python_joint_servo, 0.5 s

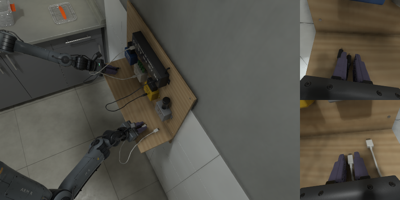R joints 19 31 -59 79 20 -24 -134, 602 -177 18, 87 14 -47, 16 -99 0, 22. L joints 11 32 -40 79 5 -13 -141, 604 230 18, 86 -22 -47, -25 -97 0, 19. Torso joints 585. Base. Camera 341 -545 1055, 31 41 -86, 89 -45 10
right.servo_j([0.335, 0.537, -1.024, 1.381, 0.349, -0.416, -2.339])
right.gripper.move(0.022)
left.servo_j([0.193, 0.560, -0.699, 1.381, 0.093, -0.234, -2.467])
left.gripper.move(0.019)
torso.move(0.585)
base.move(0.000, 0.000, 0.000)

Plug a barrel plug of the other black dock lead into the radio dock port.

right.servo_j([0.337, 0.534, -1.024, 1.379, 0.348, -0.416, -2.340])
right.gripper.move(0.000)
left.gripper.move(0.000)
